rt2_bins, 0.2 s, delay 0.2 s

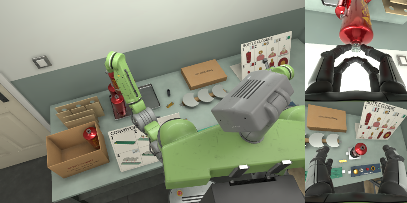R 553 -374 360, 64 -14 -75, 13 -95 29, 126, tips 18 -74 147, 18 74 147, -18 74 147, -18 -74 147. L 659 465 454, 64 21 -74, -33 95 -1, 18, tips 19 17 146, 18 -18 146, -18 -6 146, -18 4 146. Base. Camera -209 272 1297, 58 -1 -82, -9 -99 -6

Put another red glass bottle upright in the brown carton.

0 128 128 128 128 128 128 0 128 128 128 128 128 128 128 128 128 128 128 128 97 161 128 128 130 144 248 128 128 128 128 128 128 128 128 128 128 128 128 128 128 128
